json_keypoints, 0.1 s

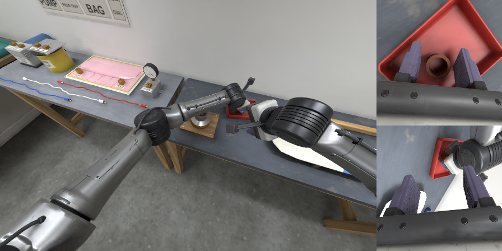R 525 -75 192, 54 28 -79, 55 59 59, 66. L 729 -69 34, 52 -35 -78, -56 -83 0, 50. Base. Head 21 57. Camera 225 25 536, 50 19 -84, 36 -93 0
{"right": {"points": [459.9, -108.9, 286.4, 501.4, -100.1, 166.2, 548.5, -49.4, 216.8]}, "left": {"points": [666.1, -27.0, 127.0, 709.5, -98.2, 34.0, 748.3, -40.2, 33.8]}, "base": [0.0, 0.0, 0.000], "head": [0.363, 1.002]}

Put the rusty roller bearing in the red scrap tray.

{"right": {"points": [459.9, -108.9, 286.4, 493.7, -108.3, 158.0, 556.2, -41.1, 225.1]}, "left": {"points": [665.7, -26.0, 148.9, 698.0, -113.9, 56.0, 759.1, -22.7, 55.8]}, "head": [0.362, 1.000]}
